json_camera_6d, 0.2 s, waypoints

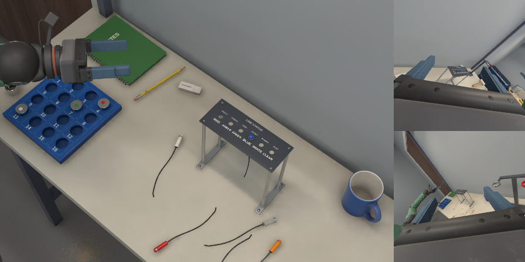R 323 339 724, -14 -80 58, 95 5 31, 110. L -151 -150 1176, 99 -8 13, 15 53 -83, 110. Camera 1278, 0 -52 -85
{"right": {"position": [0.323, 0.339, 0.724], "rotation": [0.278, -0.594, -0.755, 0.950, 0.052, 0.309], "gripper": 0.110}, "left": {"position": [-0.151, -0.150, 1.176], "rotation": [0.007, -0.844, -0.536, 0.154, 0.530, -0.834], "gripper": 0.110}}

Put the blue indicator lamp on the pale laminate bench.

{"right": {"position": [0.322, 0.339, 0.724], "rotation": [0.277, -0.593, -0.756, 0.950, 0.051, 0.309], "gripper": 0.110}, "left": {"position": [-0.137, -0.145, 1.177], "rotation": [0.015, -0.843, -0.537, 0.157, 0.533, -0.832], "gripper": 0.110}}
